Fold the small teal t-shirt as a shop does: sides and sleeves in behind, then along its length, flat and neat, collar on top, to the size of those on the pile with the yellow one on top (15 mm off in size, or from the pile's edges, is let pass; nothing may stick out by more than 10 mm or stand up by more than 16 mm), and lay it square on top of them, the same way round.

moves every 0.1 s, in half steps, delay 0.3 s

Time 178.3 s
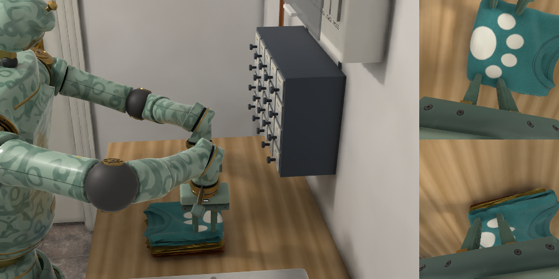C528 R499704524499599517400500492030e460631456 L496704556501598482400500492030e451664621

R498488498500500500505 L498488500500500500505
R494484492 L494482506
R488478489500500500508 L489478512500500500505
R485474487 L483476515e499496518
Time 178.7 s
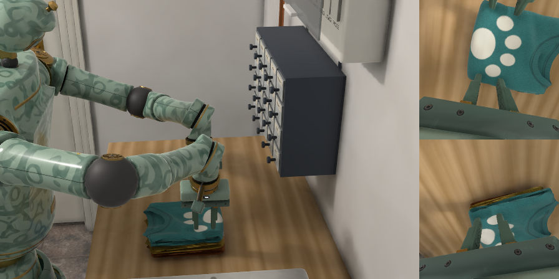C528 R499702525499599517400500492030e459629456 L496702556501598482400500492034e452662621

R485476485500500500515 L481476515500500500514
R483482481 L479482517
R479484477498500500520 L477486521502500500521
R475484471 L471486527
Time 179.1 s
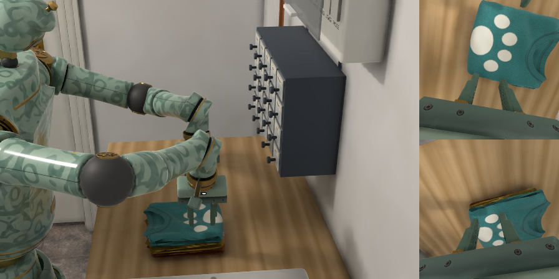C528 R497697522499599517400500492053e457626453 L494697558502598482400500492053e452661625

R471484465496500500521 L465482533504500502520
R468482463 L463482536
R469482465498498500514 L463482534502500502515
R473484469498500500500 L467486529502500502500
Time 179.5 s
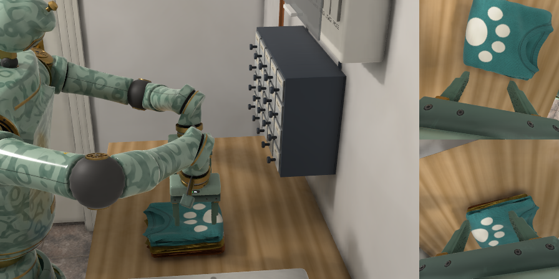C528 R493695518499599516400500492075e455625448 L489695562502599483400501492075e451660630

R477488475 L475488525
R485492485498500502500 L487492515502500500500
L494496504
hold
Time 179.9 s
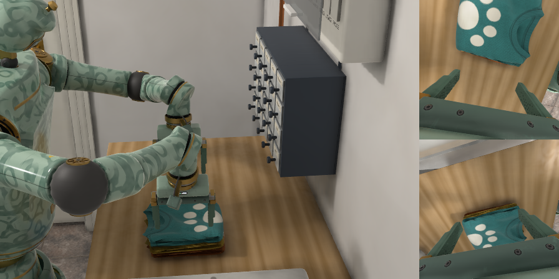C528 R487691510500599515400501492110e449623441 L482691569501599485400500492110e449657639

hold
R500500500
hold
hold
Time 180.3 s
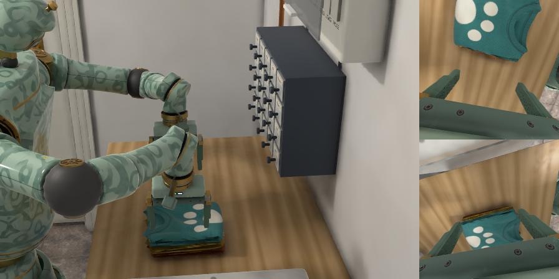C528 R485690508499599514400500492110e448622440 L480690571501599486400500492110e449656641

hold
hold
hold
hold
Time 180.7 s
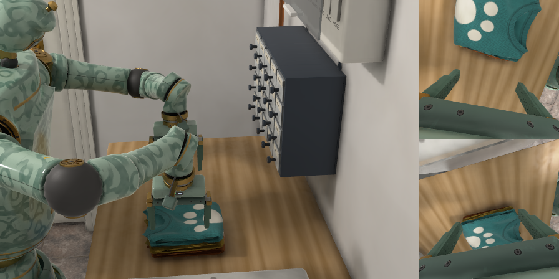C528 R485690508499599514400500492110e448622440 L480690571501599486400500492110e449656641

hold
hold
hold
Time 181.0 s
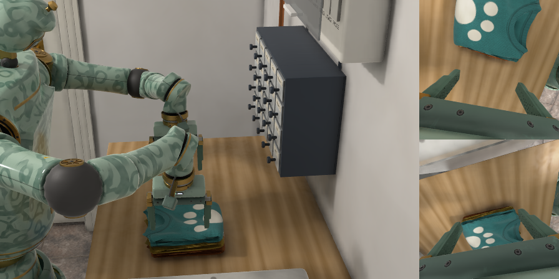C528 R485690508499599514400500492110e448622440 L480690571501599486400500492110e449656641

hold
hold
hold
hold
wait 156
done
